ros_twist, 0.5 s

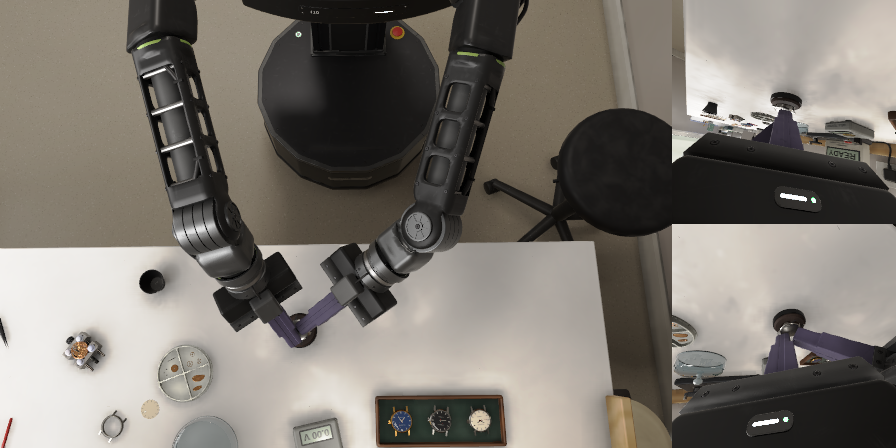R 804 -111 41, 50 33 -80, -55 84 0, 0. L 786 -86 41, 45 -67 -58, 83 56 1, 0. Camera 828 -31 881, -23 -1 -97, 1 100 -1

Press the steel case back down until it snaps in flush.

right_twist: {linear: {x: -0.007, y: 0.000, z: -0.045}, angular: {x: 0.00, y: 0.00, z: 0.00}}
right_gripper: {position: 0.000}
left_twist: {linear: {x: -0.002, y: -0.003, z: -0.041}, angular: {x: 0.00, y: 0.00, z: 0.00}}
left_gripper: {position: 0.000}
